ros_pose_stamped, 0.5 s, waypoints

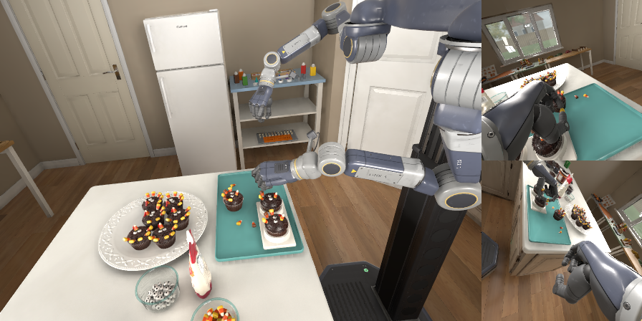R 388 -350 148, 0 0 -100, 58 82 0, 9, tips 18 30 107, 18 64 108, 6 43 74, -10 41 66, -22 39 60. L 437 -16 85, 29 -45 -84, -94 3 -34, 1, tips 17 -34 106, 19 -57 108, 7 -43 68, -10 -41 60, -22 -41 54. Base. Camera 495 651 575, 1 -86 -52, -99 5 -10
right_pose: {position: {x: 0.3884, y: -0.3498, z: 0.1481}, orientation: {x: 0.303, y: 0.953, z: 0.002, w: 0.002}}
right_gripper: {position: 0.0088}
right_thumb: {thumb_x: 0.0179, thumb_y: 0.0299, thumb_z: 0.1065}
right_index: {index_x: 0.0175, index_y: 0.0645, index_z: 0.1077}
right_middle: {middle_x: 0.0063, middle_y: 0.0431, middle_z: 0.0740}
right_ring: {ring_x: -0.0097, ring_y: 0.0407, ring_z: 0.0657}
right_little: {little_x: -0.0216, little_y: 0.0392, little_z: 0.0596}
left_pose: {position: {x: 0.4367, y: -0.0162, z: 0.0854}, orientation: {x: 0.640, y: -0.715, z: 0.277, w: 0.042}}
left_gripper: {position: 0.0012}
left_thumb: {thumb_x: 0.0174, thumb_y: -0.0338, thumb_z: 0.1063}
left_index: {index_x: 0.0188, index_y: -0.0567, index_z: 0.1084}
left_middle: {middle_x: 0.0067, middle_y: -0.0434, middle_z: 0.0679}
left_ring: {ring_x: -0.0103, ring_y: -0.0409, ring_z: 0.0598}
left_little: {little_x: -0.0217, little_y: -0.0405, little_z: 0.0544}
base: {forward: 0.0000, left: 0.0000, turn_left: 0.000}

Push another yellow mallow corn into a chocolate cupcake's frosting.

right_pose: {position: {x: 0.3893, y: -0.3489, z: 0.1485}, orientation: {x: 0.303, y: 0.953, z: 0.000, w: -0.002}}
right_gripper: {position: 0.0089}
right_thumb: {thumb_x: 0.0178, thumb_y: 0.0293, thumb_z: 0.1066}
right_index: {index_x: 0.0175, index_y: 0.0640, index_z: 0.1083}
right_middle: {middle_x: 0.0063, middle_y: 0.0432, middle_z: 0.0739}
right_ring: {ring_x: -0.0098, ring_y: 0.0407, ring_z: 0.0655}
right_little: {little_x: -0.0214, little_y: 0.0392, little_z: 0.0596}
left_pose: {position: {x: 0.4316, y: 0.0038, z: 0.0679}, orientation: {x: 0.643, y: -0.704, z: 0.297, w: 0.051}}
left_gripper: {position: 0.0009}
left_thumb: {thumb_x: 0.0175, thumb_y: -0.0354, thumb_z: 0.1050}
left_index: {index_x: 0.0188, index_y: -0.0536, index_z: 0.1068}
left_middle: {middle_x: 0.0066, middle_y: -0.0434, middle_z: 0.0687}
left_ring: {ring_x: -0.0105, ring_y: -0.0411, ring_z: 0.0597}
left_little: {little_x: -0.0210, little_y: -0.0404, little_z: 0.0551}
base: {forward: -0.0002, left: 0.0003, turn_left: 0.000}
